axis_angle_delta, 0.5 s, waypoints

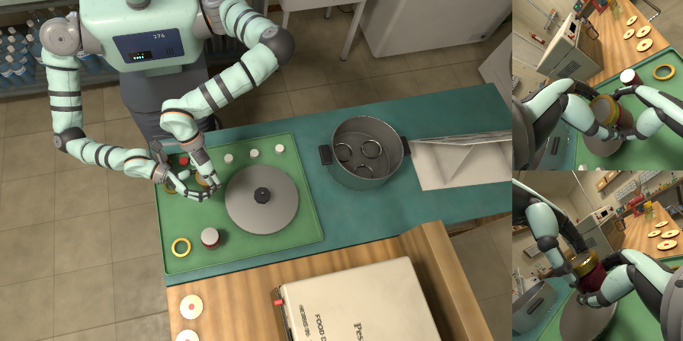R 523 97 160, -8 97 -21, 100 9 0, 51, tips 13 7 104, 17 71 105, 3 72 105. L 524 98 203, -3 2 -100, -89 -46 2, 66, tips 12 0 104, 18 -78 106, 3 -79 106. Base. Camera 896 135 1085, -38 11 -92, 20 98 3

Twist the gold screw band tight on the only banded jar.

right position: 0.0 -0.1 0.1; gripper: 3.7; thumb: 0.3 3.5 -0.8; index: -0.1 -2.1 -0.3; middle: 0.0 -1.3 -0.2
left position: 0.0 0.0 0.2; rotation: 0.08 -0.01 1.00 19.0; thumb: 0.0 0.1 0.0; index: 0.0 0.0 0.0; middle: 0.0 0.0 0.0
base: 0.0 0.0 0.0
